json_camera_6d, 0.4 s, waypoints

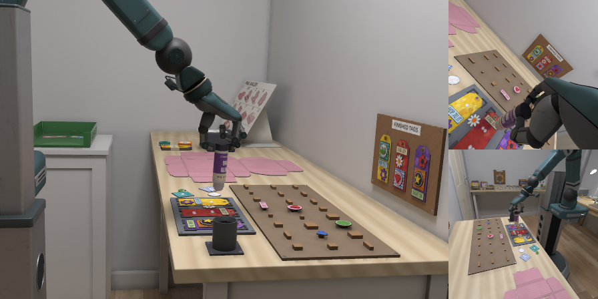R -5 6 1124, -3 98 18, 96 -2 27, 14, tips 16 27 107, 17 66 108, 6 45 63. Base. Camera 343, 4 -98 -17
{"arm": {"position": [-0.005, 0.006, 1.124], "rotation": [-0.266, -0.178, 0.947, 0.964, -0.018, 0.267], "gripper": 0.014, "thumb": [0.016, 0.027, 0.107], "index": [0.017, 0.066, 0.108], "middle": [0.006, 0.045, 0.063]}, "base": [0.000, 0.000, 0.000]}

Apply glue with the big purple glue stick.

{"arm": {"position": [0.005, 0.015, 1.013], "rotation": [-0.059, -0.167, 0.984, 0.998, 0.023, 0.064], "gripper": 0.000, "thumb": [0.016, 0.034, 0.104], "index": [0.019, 0.057, 0.104], "middle": [0.006, 0.044, 0.063]}, "base": [0.000, 0.000, 0.000]}
